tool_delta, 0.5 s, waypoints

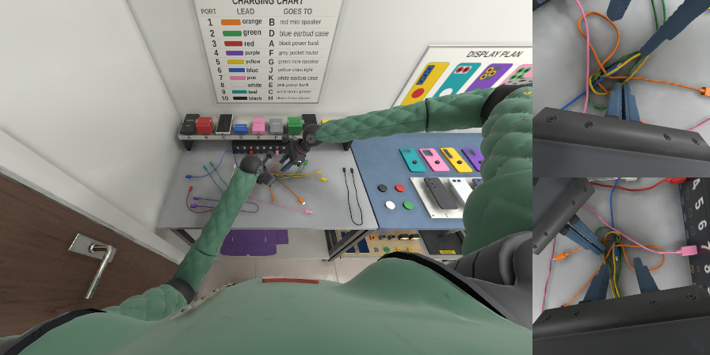R 77 684 553, -53 85 -4, -9 0 100, 41. L 25 728 503, 39 87 32, 64 -1 -77, 2. Base. Head -9 54. Camera 1550, 0 82 58, 100 0 0

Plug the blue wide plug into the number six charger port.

R500500500500500500500 L500500500500500500498 B500500500
